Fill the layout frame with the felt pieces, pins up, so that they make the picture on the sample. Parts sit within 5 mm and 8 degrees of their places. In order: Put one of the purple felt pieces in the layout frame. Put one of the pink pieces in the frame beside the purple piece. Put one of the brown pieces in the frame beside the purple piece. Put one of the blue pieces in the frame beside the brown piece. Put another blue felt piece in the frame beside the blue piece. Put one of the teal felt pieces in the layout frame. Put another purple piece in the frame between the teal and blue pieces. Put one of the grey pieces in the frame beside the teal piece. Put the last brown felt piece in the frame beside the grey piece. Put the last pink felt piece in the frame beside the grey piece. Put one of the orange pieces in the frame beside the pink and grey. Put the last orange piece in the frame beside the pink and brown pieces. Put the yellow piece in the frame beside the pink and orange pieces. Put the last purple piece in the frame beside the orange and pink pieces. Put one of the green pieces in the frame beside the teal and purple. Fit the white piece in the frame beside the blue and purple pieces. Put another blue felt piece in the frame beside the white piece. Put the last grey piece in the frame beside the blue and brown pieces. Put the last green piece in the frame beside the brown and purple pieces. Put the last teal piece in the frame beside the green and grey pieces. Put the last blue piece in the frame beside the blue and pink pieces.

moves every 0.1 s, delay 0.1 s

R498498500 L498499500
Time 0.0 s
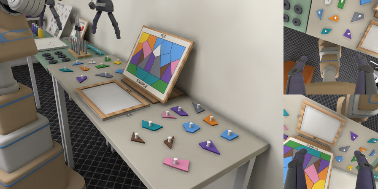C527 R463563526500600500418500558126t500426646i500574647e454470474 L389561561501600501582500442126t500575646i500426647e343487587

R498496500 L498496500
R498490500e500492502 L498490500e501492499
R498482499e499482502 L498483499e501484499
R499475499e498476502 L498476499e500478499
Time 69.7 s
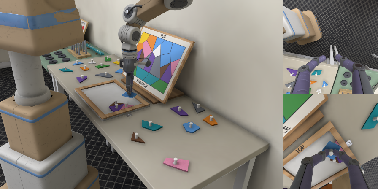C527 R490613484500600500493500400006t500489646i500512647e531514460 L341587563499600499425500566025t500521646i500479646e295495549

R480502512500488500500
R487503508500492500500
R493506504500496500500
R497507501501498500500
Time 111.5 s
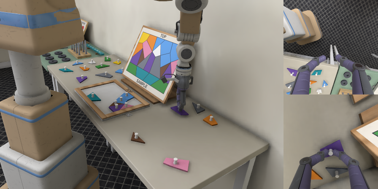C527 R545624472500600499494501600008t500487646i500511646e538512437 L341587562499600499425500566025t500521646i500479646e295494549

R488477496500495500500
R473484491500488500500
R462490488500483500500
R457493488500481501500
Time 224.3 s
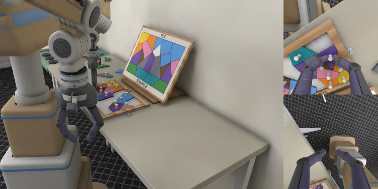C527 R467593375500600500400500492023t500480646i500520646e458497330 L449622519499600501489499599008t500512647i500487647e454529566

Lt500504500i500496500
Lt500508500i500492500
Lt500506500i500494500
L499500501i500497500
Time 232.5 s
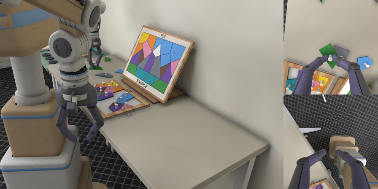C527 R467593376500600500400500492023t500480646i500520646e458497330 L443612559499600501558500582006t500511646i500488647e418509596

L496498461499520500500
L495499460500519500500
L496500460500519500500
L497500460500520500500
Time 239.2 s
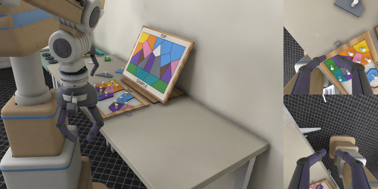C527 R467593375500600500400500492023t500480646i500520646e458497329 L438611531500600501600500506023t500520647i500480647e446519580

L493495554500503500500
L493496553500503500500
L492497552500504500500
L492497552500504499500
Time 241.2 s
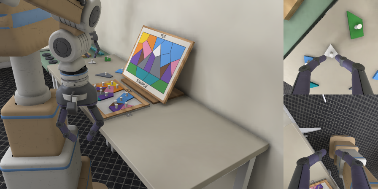C527 R467593376500600500400500492023t500480646i500520646e458497330 L426618617500600500599500488023t500520647i500480647e400503599

L500501499
hold
hold
hold
hold
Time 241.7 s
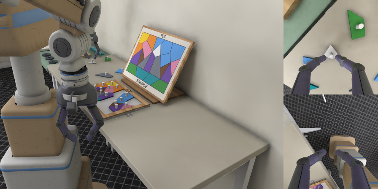C527 R467593376500600500400500492023t500480646i500520646e458497330 L426620617500600501599500488023t500520647i500480647e401504599

hold
L500498498
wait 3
L499502498
L499505497
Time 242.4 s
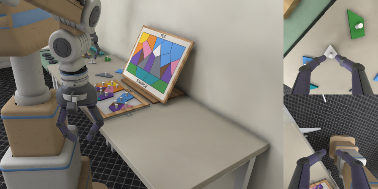C527 R467593376500600500400500492023t500480646i500520646e458497330 L426620617500600501599500489023t500520647i500480647e401504599

L499506497
L499506498
L499505498
L499503499
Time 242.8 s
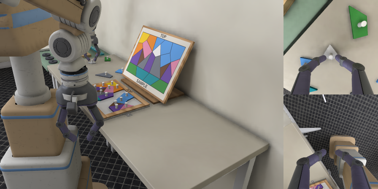C527 R467593376500600500400500492023t500480646i500520646e458497330 L426623616500600501599500489023t500520647i500480647e403506599

L499502500
hold
hold
hold
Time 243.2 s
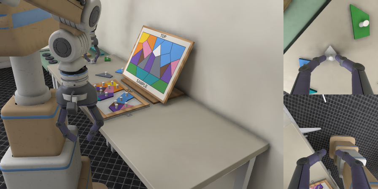C527 R467593376500600500400500492023t500480646i500520646e458497330 L426624616500600501599500488023t500520647i500480647e404507599

Lt500494500i500505500
hold
Lt500494500i500505500
Lt500494500i500506500
L499499499t500494500i500505500
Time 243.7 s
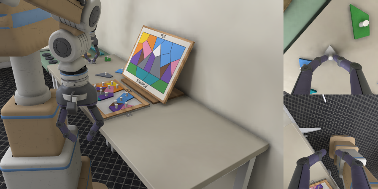C527 R467593376500600500400500492023t500480646i500520646e458497330 L426624616500600501599500488012t500514647i500485647e404507599

Lt500494500i500506500
Lt500497498i500505498
Lt500497498i500506497
hold
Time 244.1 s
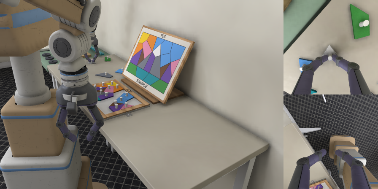C527 R467593376500600500400500492023t500480646i500520646e458497330 L426624616500600501599500489007t500511647i500487647e404507599

Lt500497498
hold
Lt500498499i500502499
Lt500500501i500500501
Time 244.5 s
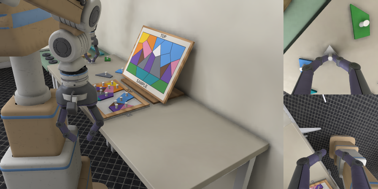C527 R467593376500600500400500492023t500480646i500520646e458497330 L426624616500600501599500489006t500511646i500488647e404507599

Lt500502500i500498500
Lt500504500i500496500
Lt500510499i500492499
Lt500508500i500494500
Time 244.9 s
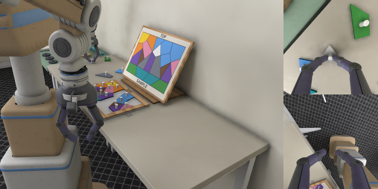C527 R467593376500600500400500492023t500480646i500520646e458497330 L426624616500600501599500489013t500514646i500485647e404507599

Lt500504500i500497500
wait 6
L500499500
L500499501
hold
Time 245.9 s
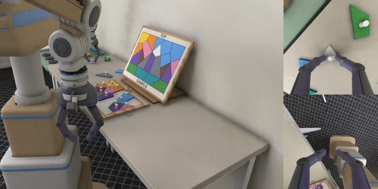C527 R467593376500600500400500492023t500480646i500520646e458497330 L426624617500600501599500489023t500520646i500480647e405507599

L499498499
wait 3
Lt500495500i500505500
hold
Lt500495500i500505500
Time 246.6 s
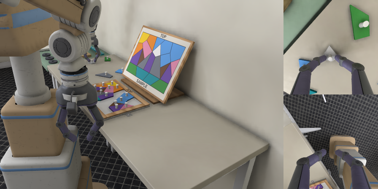C527 R467593376500600500400500492023t500480646i500520646e458497330 L426624617500600501599500489018t500517646i500483647e405507599

Lt500495500i500506500
Lt500495500i500505500
Lt500495500i500506500
Lt500498499i500503498
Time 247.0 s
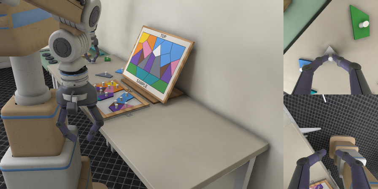C527 R467593376500600500400500492023t500480646i500520646e458497330 L426624617500600501599500489008t500512647i500487647e405507599

Lt500497498i500506497
hold
Lt500495498i500507498
Lt500495499
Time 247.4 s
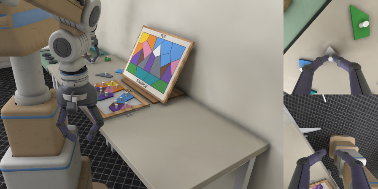C527 R467593376500600500400500492023t500480646i500520646e458497330 L426624617500600501599500489006t500512646i500489646e405507599

hold
hold
L499492500
L499485500
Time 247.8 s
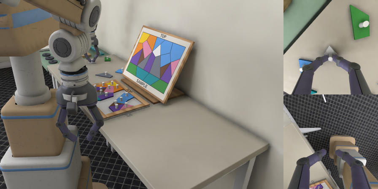C527 R467593376500600500400500492023t500480646i500520646e458497330 L426624617500600501599500488006t500511646i500488647e405507599

L498481498
L500479495500501500500
L506483481500504500500
L514489467500507500500
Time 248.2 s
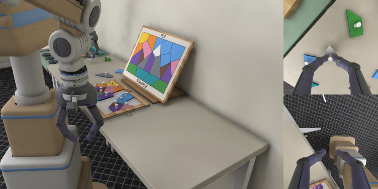C527 R467593376500600500400500492023t500480646i500520646e458497330 L427617615501600501599500487006t500511646i500488647e400503599

L518494457500509501500
L520496453500511500500
L520495451499511500500
L519494450499511500500
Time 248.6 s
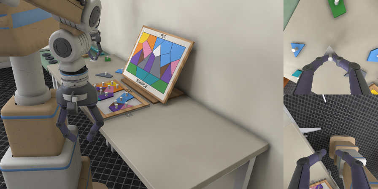C527 R467593376500600500400500492023t500480646i500520646e458497330 L435615598501600501596500473006t500511646i500488647e400502599

L520495451500511500500e526506499
L521497452500510500500
L522497452500511500500
L519499452499511501500
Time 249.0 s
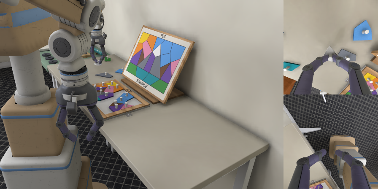C527 R467593376500600500400500492023t500480646i500520646e458496330 L444613577501600501591500459006t500511646i500488647e410505598

L520498452499511500500
L521497452499511500500
L520497454500510500500
L520498453500510500500e547510475
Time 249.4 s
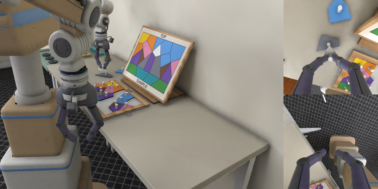C527 R467593376500600500400500492023t500480646i500520646e458496330 L453613557501600500583500444006t500511646i500488647e426510594

L519499452500511500500
L520499451500511500500
L519499453500510500500
L518499453500511500500
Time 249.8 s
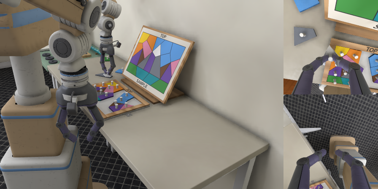C527 R467593375500600500400500492023t500480646i500520646e458497330 L462613537501600500574500432006t500511646i500489647e446515582

L517499453499511500500
L516499454499510500500
L515499457500510499500
L514498461500509499500
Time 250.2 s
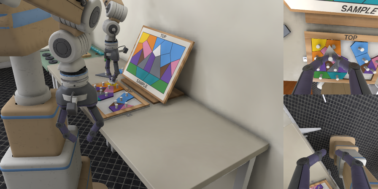C527 R467593375500600500400500492023t500480646i500520646e458497330 L470613517500600500562500421006t500511646i500489647e460518566

L513498470500507500500e516498468
L511500478500505500500
L507502487499503499500
L503505492499502499500
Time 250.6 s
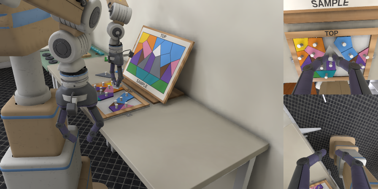C527 R467593375500600500400500492023t500480646i500520646e458496330 L476613505500600500554500416006t500511646i500489647e467518551

L501506498
L499506501
L499505502
L499504501
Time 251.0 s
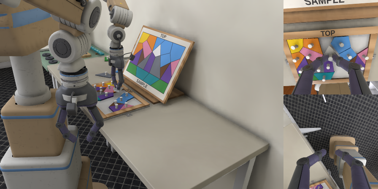C527 R467593375500600500400500492023t500480646i500520646e458496330 L477616504501600500553499415006t500511646i500489647e467520549

hold
hold
L499499501
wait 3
L498499502
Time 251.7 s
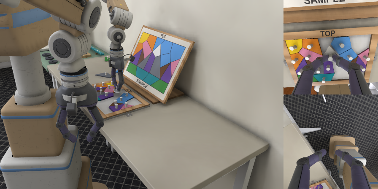C527 R467593375500600500400500492023t500480646i500520646e458496330 L477617504501600500553499415006t500511646i500489647e467521549

hold
L498500502
hold
hold
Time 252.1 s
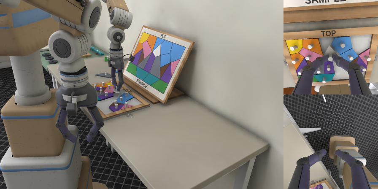C527 R467593375500600500400500492023t500480646i500520646e458496330 L476617504501600500553499415006t500511646i500489647e467521550

hold
L498500499500501500500
L498503498500502500500
L498505499500502500500
L499505500500502500500
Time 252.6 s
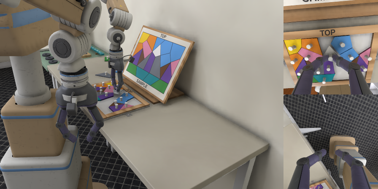C527 R467593375500600500400500492023t500480646i500520646e458496330 L476619504501600500552499414006t500511646i500489647e467522549

L499504501
L499503501
hold
L498500500
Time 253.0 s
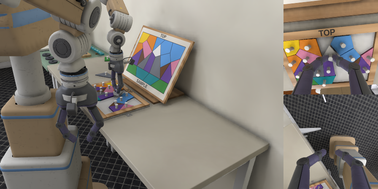C527 R467593375500600500400500492023t500480646i500520646e458496330 L476621504501600500550500414006t500511646i500489647e466523548

L498500500
hold
hold
hold
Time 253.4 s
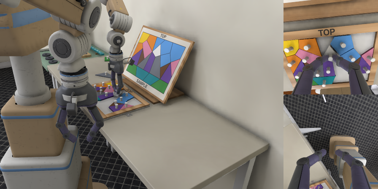C527 R467593375500600500400500492023t500480646i500520646e458496330 L476621503501600500550500414006t500511646i500489647e466523548

L500499501
L501499502500501500500
L501501501
L500503501
L499503501
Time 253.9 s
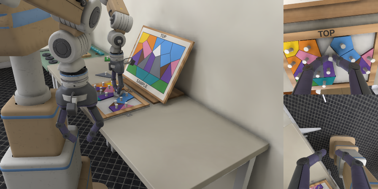C527 R467593375500600500400500492023t500480646i500520646e458496330 L477621504501600500550500413006t500511646i500489647e466523548

L500502501
L500501501
L499501501
hold
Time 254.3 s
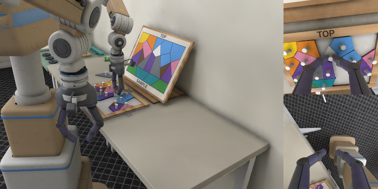C527 R467593375500600500400500492023t500480646i500520646e458496330 L477623504500600500550500413006t500511646i500489647e466524547

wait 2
L498500500
L498500500500501500500
hold
L497501500
hold
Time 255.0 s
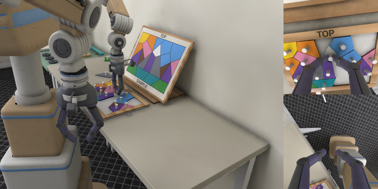C527 R467593375500600500400500492023t500480646i500520646e458496330 L477623503501600500549500413005t500511646i500489647e466524547

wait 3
L497501500500501500500
L497501499
hold
hold
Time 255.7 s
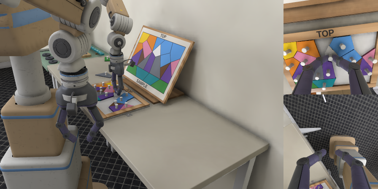C527 R467593375500600500400500492023t500480646i500520646e458496330 L477623503501600500548500412005t500511646i500489647e466524547

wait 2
Lt500498499i500503499
Lt500501500i500501500
Lt500502500i500498500
Lt500505500i500496500
Lt500510500i500491500
Lt500511500i500490500
Lt500510501i500490501
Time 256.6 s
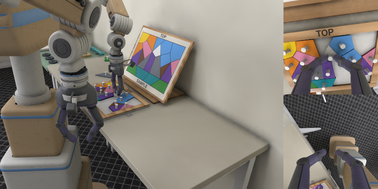C527 R467593375500600500400500492023t500480646i500520646e458496330 L476623503501600500548500412015t500516645i500485646e466524547

Li500492501
Li500496501
Lt500498499i500504499
Lt500496499
